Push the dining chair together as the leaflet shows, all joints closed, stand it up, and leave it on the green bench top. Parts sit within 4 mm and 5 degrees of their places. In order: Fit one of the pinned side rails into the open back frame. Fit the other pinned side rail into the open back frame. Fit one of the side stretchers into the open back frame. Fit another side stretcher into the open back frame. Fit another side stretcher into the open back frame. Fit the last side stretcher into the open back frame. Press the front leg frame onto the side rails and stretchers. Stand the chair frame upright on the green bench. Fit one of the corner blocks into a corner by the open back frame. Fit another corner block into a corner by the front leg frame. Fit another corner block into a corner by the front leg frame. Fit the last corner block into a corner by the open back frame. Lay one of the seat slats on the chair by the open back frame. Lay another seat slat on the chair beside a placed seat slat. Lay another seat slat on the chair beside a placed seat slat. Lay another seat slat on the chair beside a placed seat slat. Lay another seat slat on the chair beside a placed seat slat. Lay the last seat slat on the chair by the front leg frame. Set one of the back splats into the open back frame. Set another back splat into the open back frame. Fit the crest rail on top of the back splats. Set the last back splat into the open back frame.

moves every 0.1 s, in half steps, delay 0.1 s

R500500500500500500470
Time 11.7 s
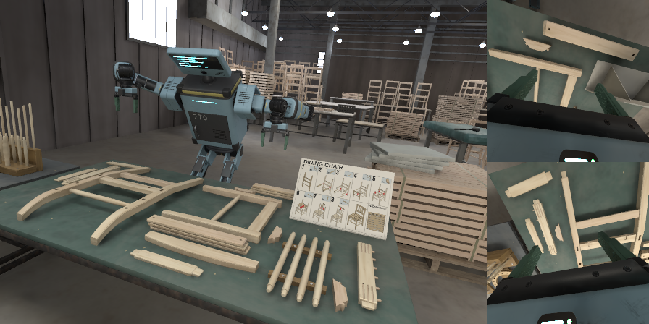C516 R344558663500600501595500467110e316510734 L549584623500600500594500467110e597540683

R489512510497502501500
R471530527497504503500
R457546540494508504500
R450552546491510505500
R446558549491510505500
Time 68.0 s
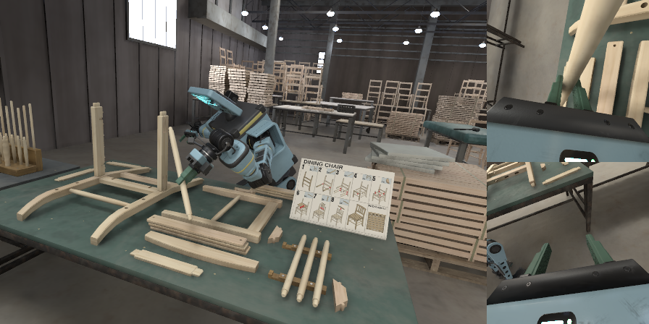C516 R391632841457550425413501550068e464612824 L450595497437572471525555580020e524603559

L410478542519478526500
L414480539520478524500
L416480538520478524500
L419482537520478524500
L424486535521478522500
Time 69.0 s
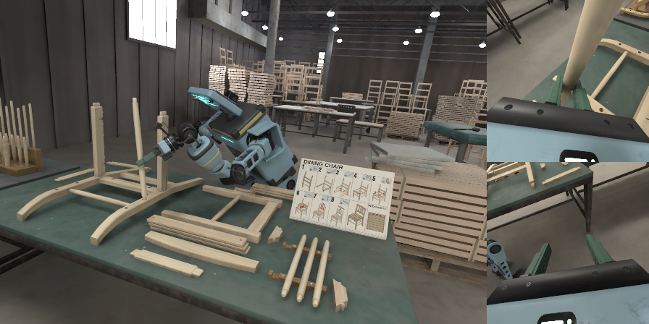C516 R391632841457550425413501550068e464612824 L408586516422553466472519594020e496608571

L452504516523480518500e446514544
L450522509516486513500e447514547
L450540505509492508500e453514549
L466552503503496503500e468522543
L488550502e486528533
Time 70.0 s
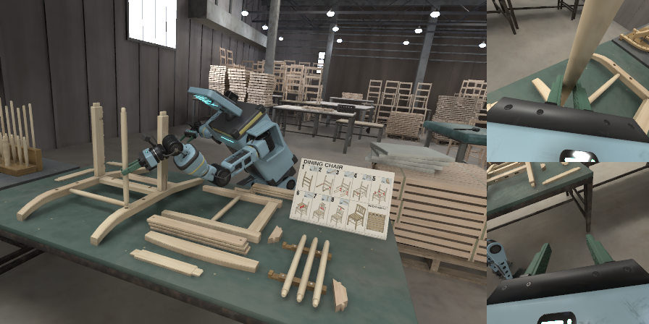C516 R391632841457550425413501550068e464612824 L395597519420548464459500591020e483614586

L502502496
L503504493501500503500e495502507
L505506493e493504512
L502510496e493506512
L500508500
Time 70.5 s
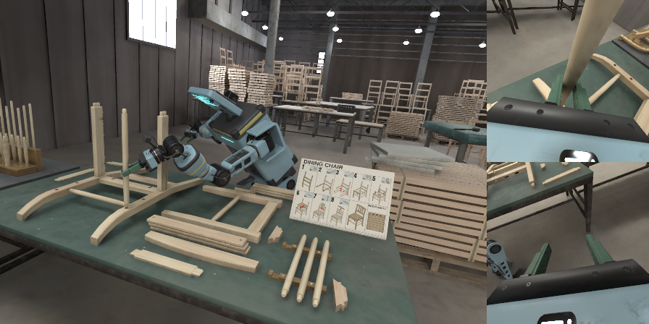C516 R391632841457550425413501550068e464612824 L396599518420547464459499591020e482615587

L500510500
L501508498
L500508500
L500508500
L502510501
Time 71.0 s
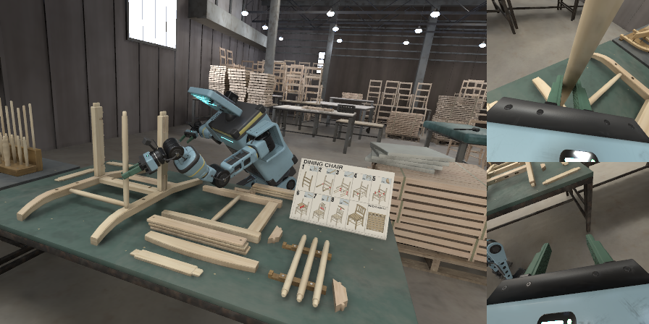C516 R391632841457550425413501550068e464612824 L395601518420547464459499591020e482616588

L502510501
L500512500
L500512500
L500510500
L502510501
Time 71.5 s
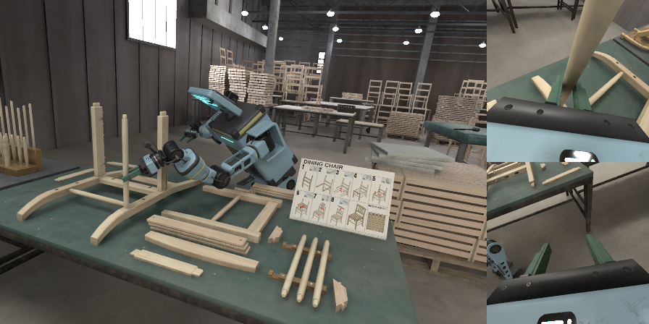C516 R391632841457550425413501550068e464612824 L395604518420547464459499591020e482618588

L503510499
L501512498
hold
hold
L500502500500500500500
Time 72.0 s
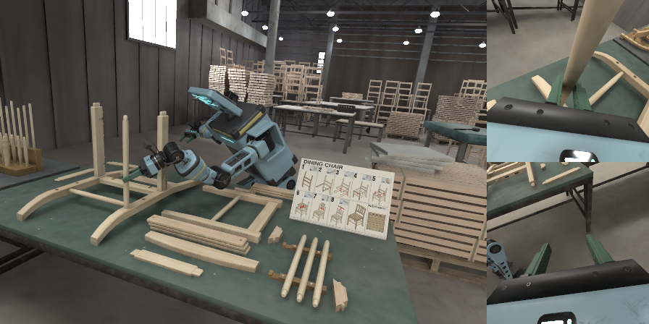C516 R391632841457550425413501550068e464612824 L396604518419546464459499591020e483619589

hold
hold
hold
L500500500
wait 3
L500500500500500500518
hold
hold
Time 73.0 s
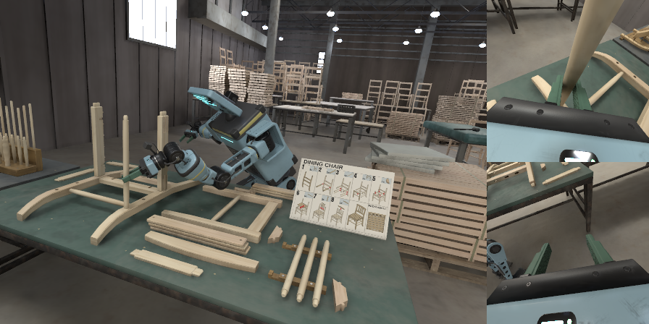C516 R391632841457550425413501550068e464612824 L396604518419546464459499591033e483619589

hold
hold
hold
L502500501
L511500505499500497500
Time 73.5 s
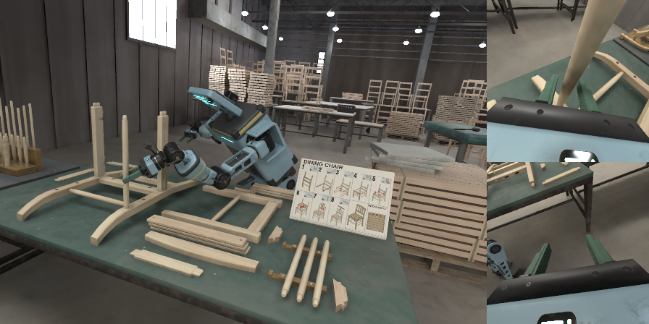C516 R391632841457550425413501550068e464612824 L396604518419546464459499591038e483619589

L521498511
L536486518e497518518
L552474516501498498497e496518520
L564478497502496496500
L573488468502492494500
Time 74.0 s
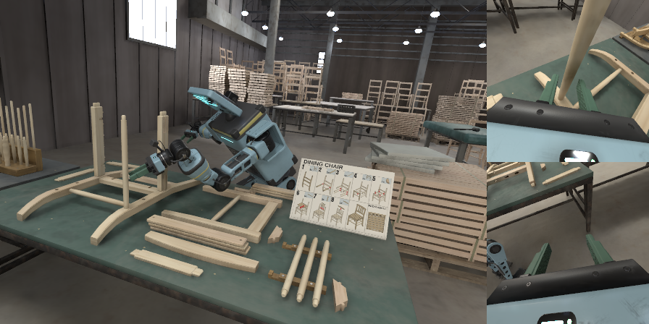C516 R391632841457550425413501550068e464612824 L405601521420548463458500591035e484623591

L576502439504488491500
L579514423505484489500
L583520418507482488500
L586520422507482488500
L590522423506482487500e542488459
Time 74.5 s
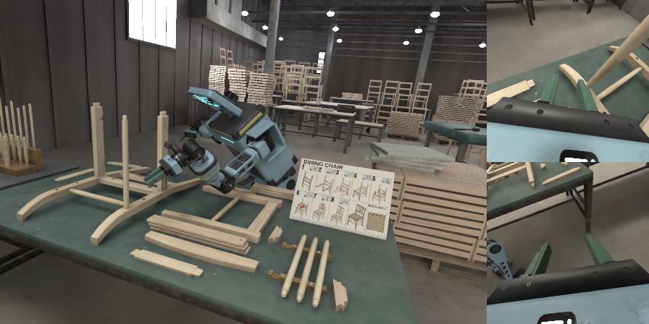C516 R391632841457550425413501550068e464612824 L426603504430556456446500584035e491620582

L592522428506482487500e544490462
L595522432507482488500e544490464
L596522439507484490500
L599522442507484490500
L602522446507484490500
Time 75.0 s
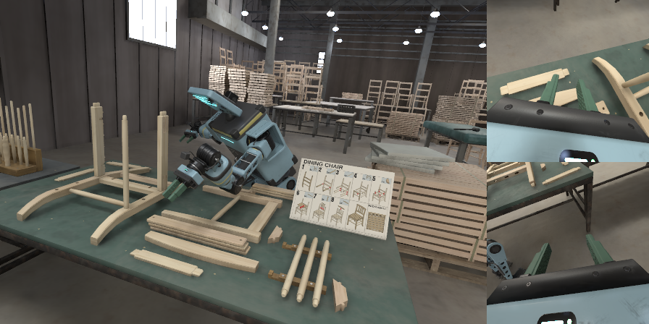C516 R391632841457550425413501550068e464612824 L451609485444566449434502575035e503618572

L603522448508484491500
L605522454508484491500
L605522458508484491500
L606522461508484491500
L608522466508484491500
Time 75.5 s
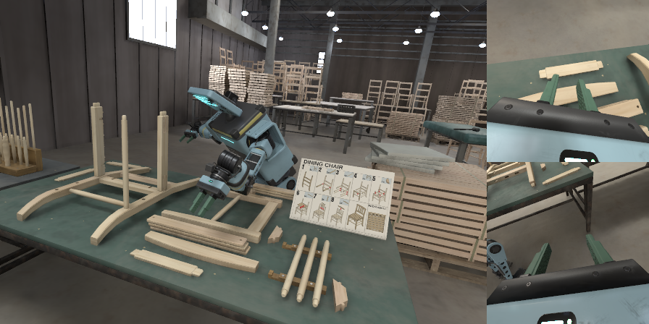C516 R391632841457550425413501550068e464612824 L479615472458574447424502565035e514615566

L611524469508484492500
L611524474508484492500
L612522476509484493500
L610524482509486493500e558490488
L610524486509486495500
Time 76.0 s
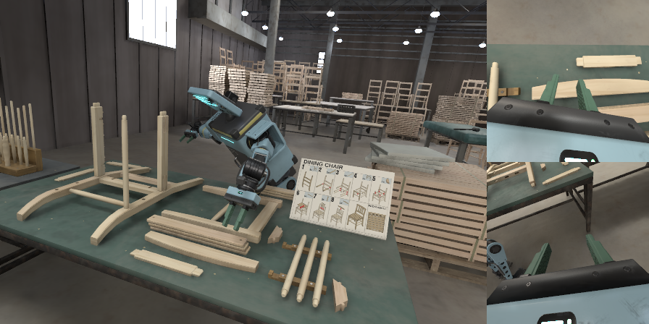C516 R391632841457550425413501550068e464612824 L509621465471580448415503553035e528613561

L613526490509486495500
L612526494509486495500
L610526497508486497500
L606526502510486498500
L602526507510488498500
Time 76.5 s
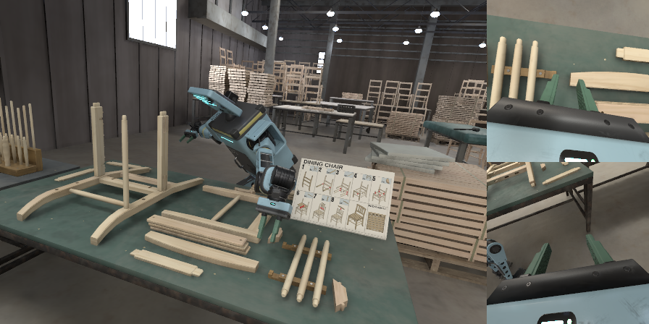C516 R391632841457550425413501550068e464612824 L539628463480585452409502542035e542610560

L593528507507490499500
L573536507505492498500
L554540506505494498500
L527526503503496499500
hold
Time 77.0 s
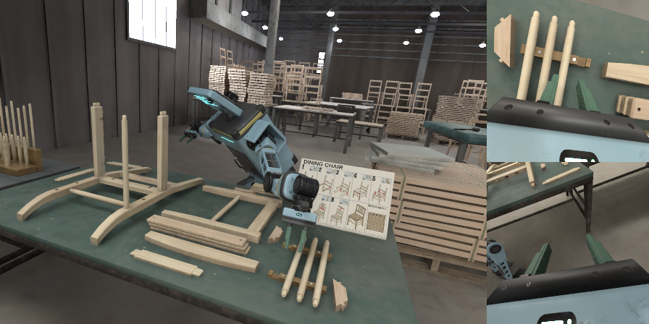C516 R391632841457550425413501550068e464612824 L559637464484588456406501535035e550610561

L500500500
hold
L498504499
L499520493499500502500
L498536488
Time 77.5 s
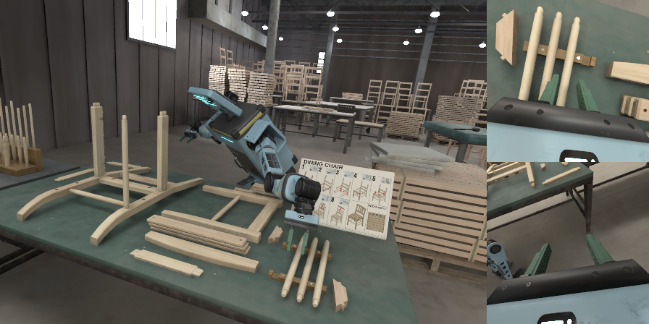C516 R391632841457550425413501550068e464612824 L559637464484588455406501535035e550611561

L497542486499498502500
L497540488497498501500
L498540490
L498538490
L497532492
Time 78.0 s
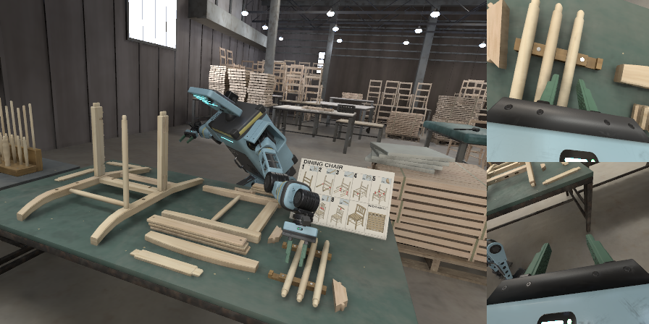C516 R391632841457550425413501550068e464612824 L558649461483587454406500534035e550610561

L498522495
L499512497
hold
L500500500
L500500500500500500465
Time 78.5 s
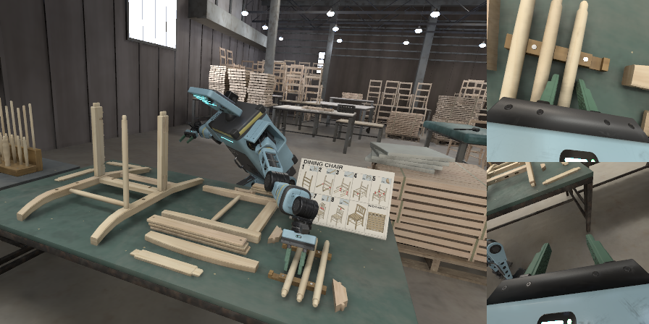C516 R391632841457550425413501550068e464612824 L558653460484587454406500534035e550609561

hold
hold
hold
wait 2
L500478500
L500454500
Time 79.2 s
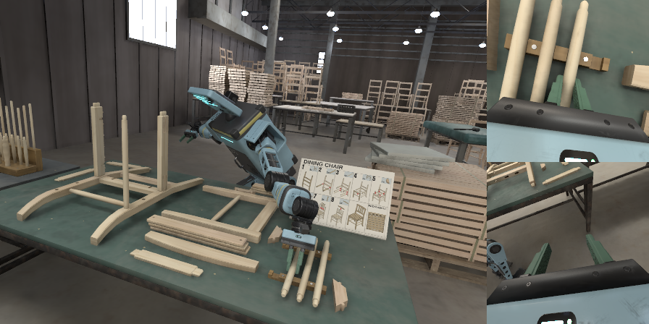C516 R391632841457550425413501550068e464612824 L558652460483587454406500534020e550609560

L500432500
L500424500500502500500
L495426502495508496500
L491432507490514489500
L483444510486520483500
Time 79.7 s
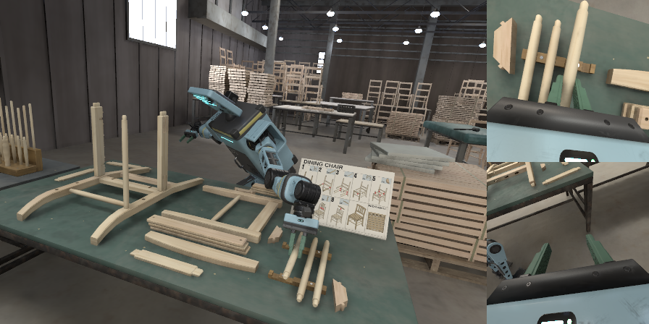C516 R391632841457550425413501550068e464612824 L557634460484586452407504537020e549607560

L477450512483524479500
L474452515481524479500
L471454516481526479500
L466454518481526479500
L462454518481526479500e503526514
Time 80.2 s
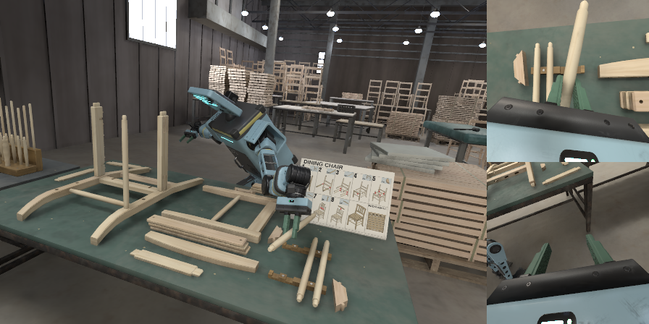C516 R391632841457550425413501550068e464612824 L551621464489580441421528554020e547617563

L458456521483526479500
L456454522483526479500
L450456524480526481500
L447458527481526479500
L444458528481526479500
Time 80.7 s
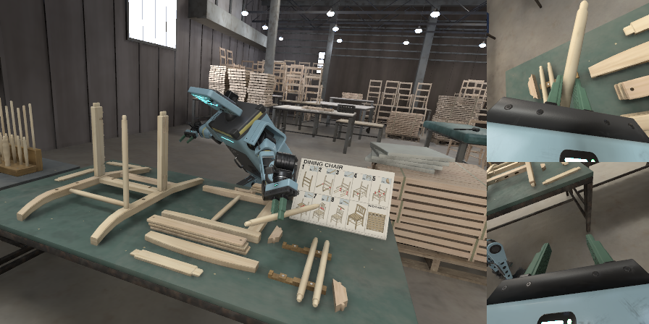C516 R391632841457550425413501550068e464612824 L538609471488570430443553563020e547623566

L442458529481526479500
L439462530481526479500
L437462530481526479500
L435462531481526479500
L431462534483526479500e506500501
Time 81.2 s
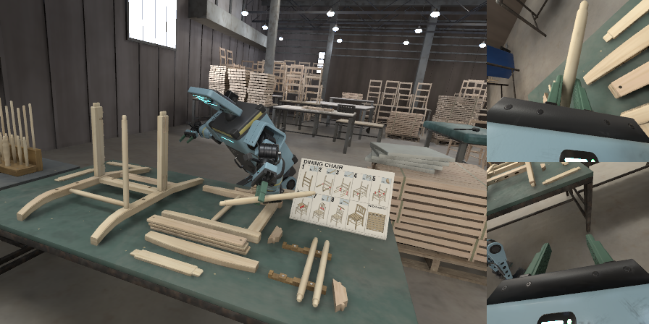C516 R391632841457550425413501550068e464612824 L522598479484560422471573562020e546625568

L430466535483526479500e507498499
L430466535481526479500e505496498
L426468536481528479500
L426468536481528479500
L425470537481526479500
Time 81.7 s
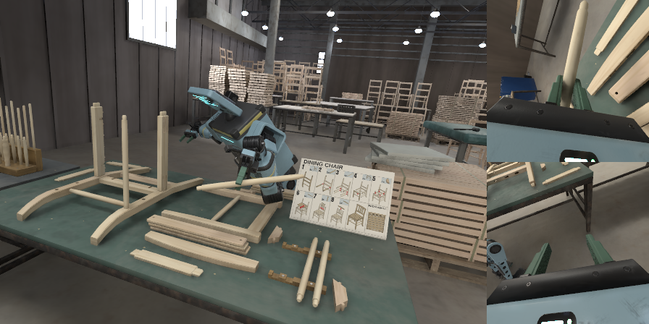C516 R391632841457550425413501550068e464612824 L503589489475550417501586551020e547624567

L425472537481526479500
L424474539483526479500
L422474539483526479500
L422476539481528479500e495478487
L424480539481528479500e495478487
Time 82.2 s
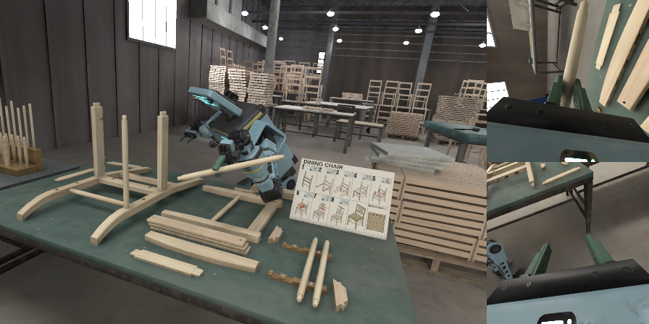C516 R391632841457550425413501550068e464612824 L482582499464542416529590532020e545620565

L422482540481528479500e488480488
L422482540481526479500
L424484539481526479500
L424486539483528479500
L426488540483528479500
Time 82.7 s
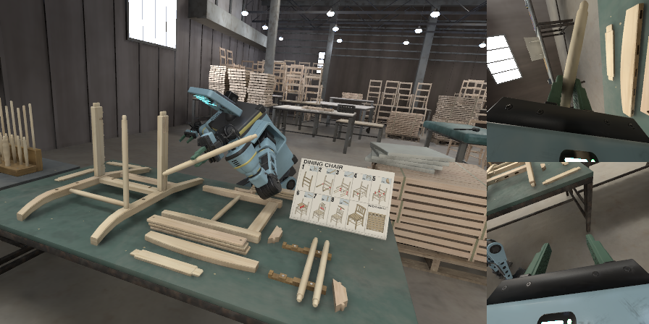C516 R391632841457550425413501550068e464612824 L462577510452535420552585506020e539614562

L427490538481528479500
L429494539481526479500
L429496539481526479500
L431496538480528481500e471484496
L434498537483528479500e474484495
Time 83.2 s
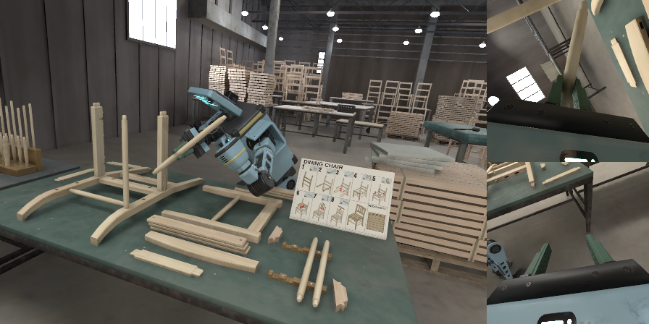C516 R391632841457550425413501550068e464612824 L442576520440533427566571477020e530611561

L437502534483526479500e472486499
L437506534481526479500
L440506533481528479500
L445510533483528479500
L447512532483528479500
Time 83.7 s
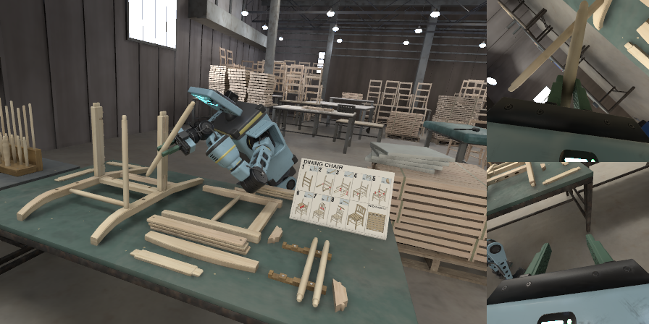C516 R391632841457550425413501550068e464612824 L425577530429534438569551449020e522608561

L450514531481526479500
L452514530480526481500
L456518527482526481500
L461520525483528479500
L464524524481528479500
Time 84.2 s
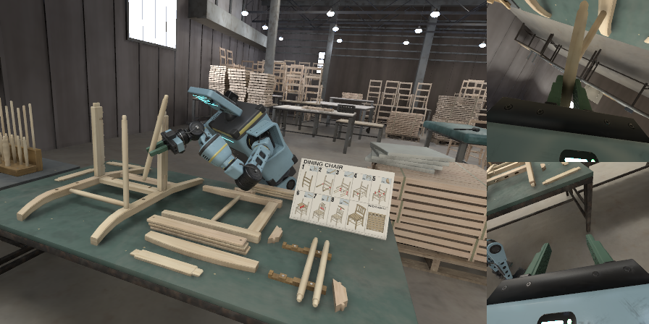C516 R391632841457550425413501550068e464612824 L413581537423539450561528426020e517605561

L469524522481526479500
L472528520483526479500
L475534518484524482500
L480542515485520485500
L489550510491512490500e509508499
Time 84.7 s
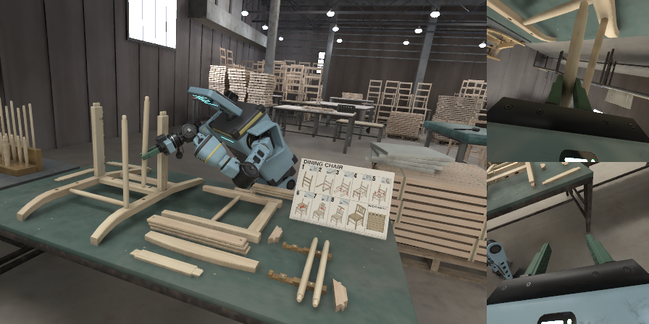C516 R391632841457550425413501550068e464612824 L405589543420546462545503411020e514605562

L497548503
L500532500
hold
hold
hold
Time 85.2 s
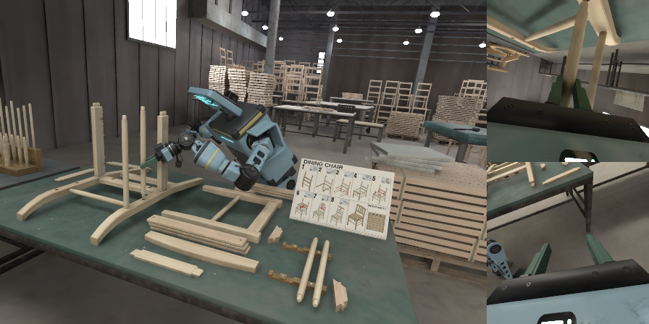C516 R391632841457550425413501550068e464612824 L404597544420548463542500409020e516607562

hold
hold
L501504498
L503508497502500501500
L503510497
L501508498
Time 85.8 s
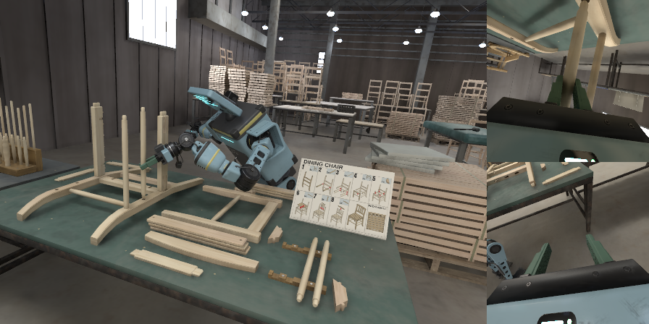C516 R391632841457550425413501550068e464612824 L404599543420548464542501409020e517607562

L500508500
L500508500
L500506500
L500506500
L500508500
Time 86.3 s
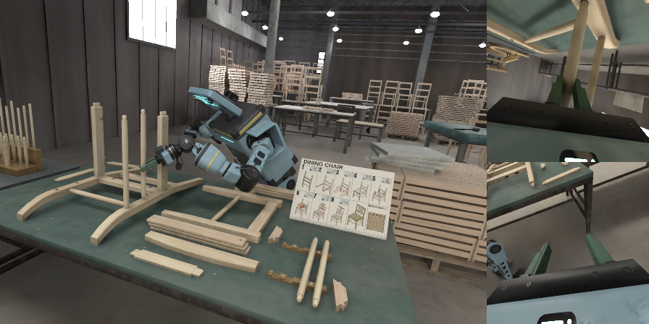C516 R391632841457550425413501550068e464612824 L404601543420548464542501409020e517608562

L500508500
L500508500
L500510500
L500510500
L500510500
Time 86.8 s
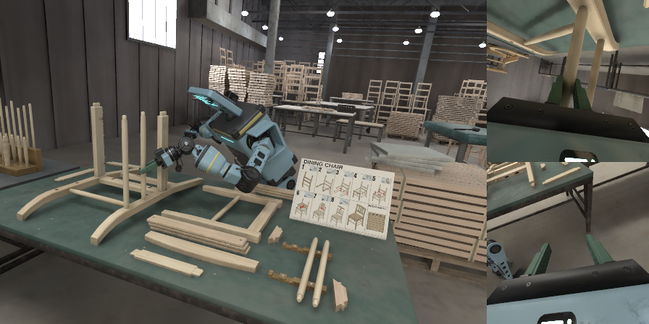C516 R391632841457550425413501550068e464612824 L404603543420548464542501409020e518609562

L500510500
L500510500
L500506500
L500506500500500500500
hold
hold
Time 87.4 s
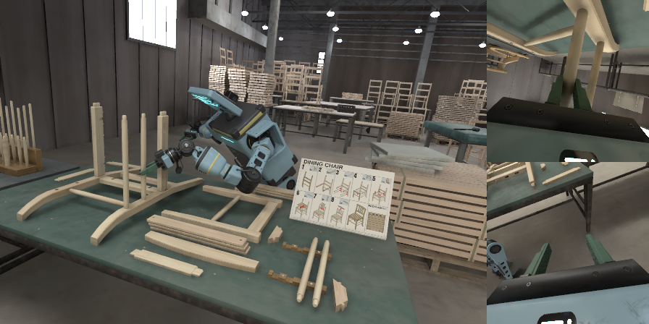C516 R391632841457550425413501550068e464612824 L404604543420547464542501409020e518610563

L500500500500500500500
hold
hold
hold
L500500500500500500518
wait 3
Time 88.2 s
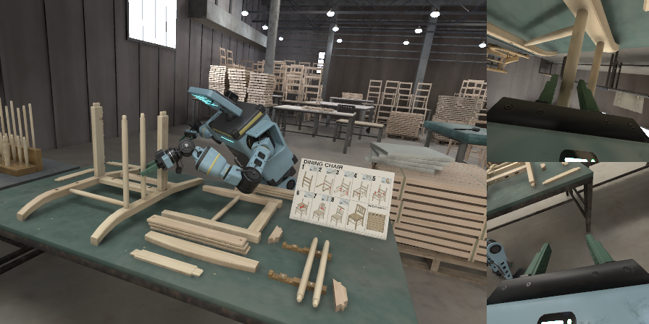C516 R391632841457550425413501550068e464612824 L404604543420547464542501409038e518610563

hold
hold
L502500501
L511498505
L524492510
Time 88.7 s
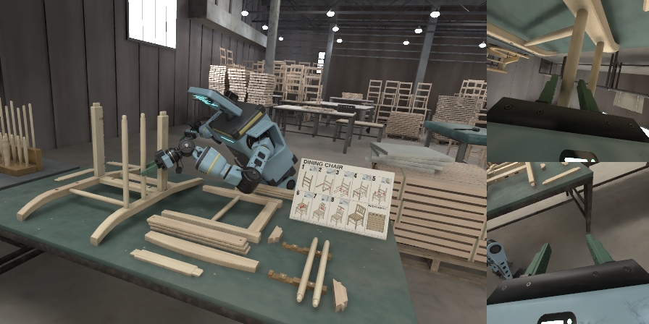C516 R391632841457550425413501550068e464612824 L405604544420547464542501409038e519610562

L539480517
L555472524500500500497
L572470529501500498497
L587474525500498500500
L600482515497496501500e600472486
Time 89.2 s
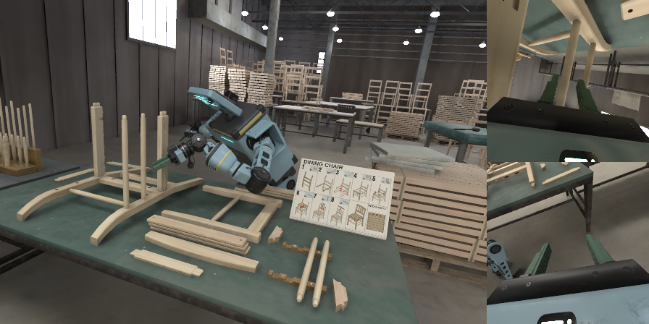C516 R391632841457550425413501550068e464612824 L421598550420547463542501409035e533608559

L607490500492490503500e614464492
L608494486482480505500e616458500
L609498475478472506500e612446507
L608502466481470505500
L610502458483468504500
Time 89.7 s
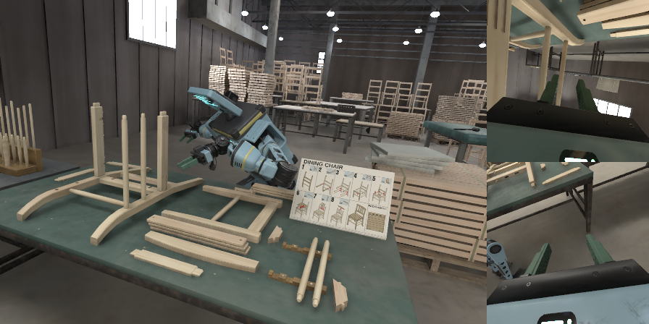C516 R391632841457550424413501550068e464612824 L450596545427537442559490420035e563593560

L602504455487470501500
L599506453487472499500e567360536
L600508449493472497500e554376543
L604512447495472496500
L603514442497472497500
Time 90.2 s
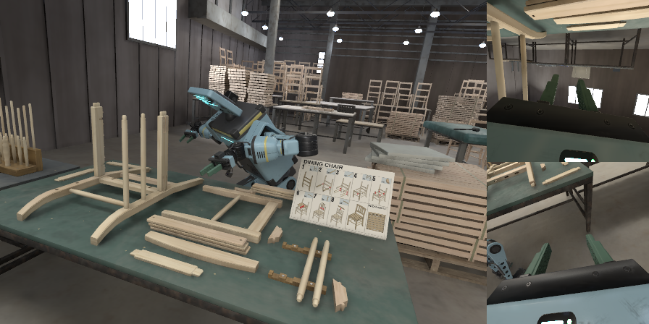C516 R391632841457550425413501550068e464612824 L477598532445531422577483439035e581561569

L601518441500472496500
L600518439502474494500
L598520440505476493500
L599522438507476494500
L596524439511476494500
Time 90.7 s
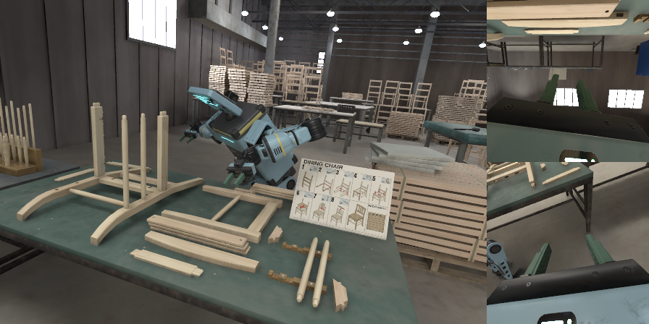C516 R391632841457550425413501550068e464612824 L504603516466535413588480458035e588547580

L597524437514478493500
L594526438514480493500
L591528439516482494500
L591530439518484495500
L591532439519486495500
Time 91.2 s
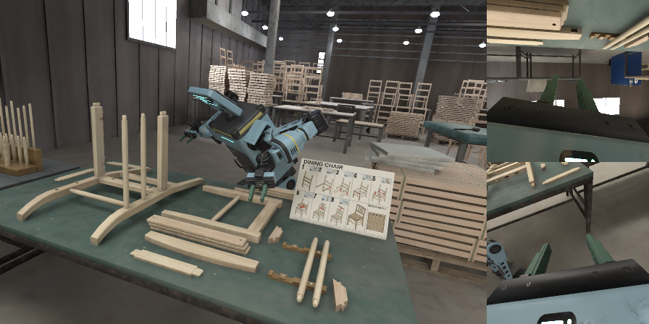C516 R391632841457550425413501550068e464612824 L529611499484548414594480471035e589541584

L589534440521486496500
L589538440524488495500e459474484
L582536446526492496500e442470477
L569530456522496499500e438474473
L554526465520496500500e434480472
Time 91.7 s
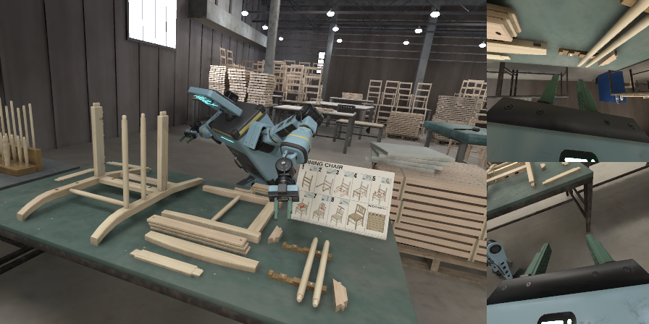C516 R391632841457550425413501550068e464612824 L551620484493566425595482476035e578535580

L549526471517498501500e417484464
L542524472516500503500e403490458
L541524476519500502500e405506457
L542524474518502503500
L544532480523504503500
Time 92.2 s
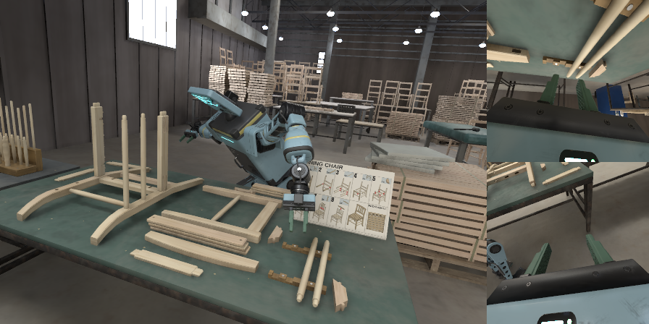C516 R391632841457550425413501550068e464612824 L563626476492577437596488473035e556536570

L541534481522506505500
L539536484524508506500
L538536488521508507500
L532532492517506507500
L517518496509504504500
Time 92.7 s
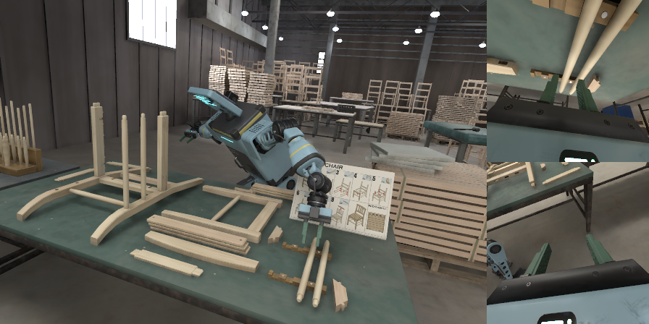C516 R391632841457550425413501550068e464612824 L573635472484587454594499466035e554553561

hold
hold
hold
L496518494
L493536491499500502500
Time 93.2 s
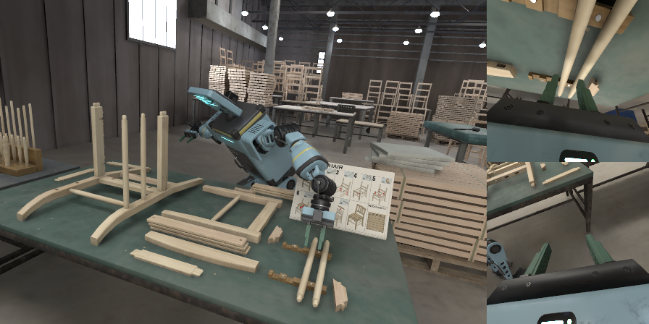C516 R391632841457550425413501550068e464612824 L573637472483588455594500465035e555556560

L494548489
L494544489
L494542489
L496540489
L497534492
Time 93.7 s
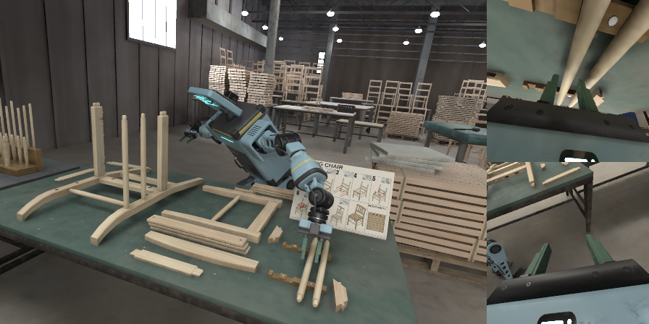C516 R391632841457550425413501550068e464612824 L571649469483588455594501465035e557567558

L498526495
L499514497
hold
hold
L500498500500500500465
